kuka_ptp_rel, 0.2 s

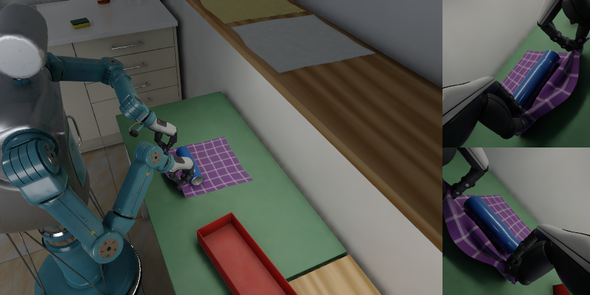R joints 22 16 -26 127 7 -94 24, 461 -142 60, 3 0 -100, 99 15 3, 0, tips 15 30 123, 20 43 123, 5 40 122. L joints 72 29 -87 119 27 -82 76, 461 43 59, 2 -1 -100, -97 24 -2, 0, tips 15 -28 123, 20 -40 122, 5 -39 121. Torso joints 262. Base. Camera 274 -910 938, 29 68 -68, 92 -38 1

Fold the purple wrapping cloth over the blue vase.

R: PTP_REL {A1 5.78, A2 -1.49, A3 1.21, A4 -4.18, A5 2.42, A6 -2.21, A7 -1.42}
L: PTP_REL {A1 2.43, A2 -0.48, A3 2.54, A4 -3.85, A5 4.57, A6 1.55, A7 -3.70}
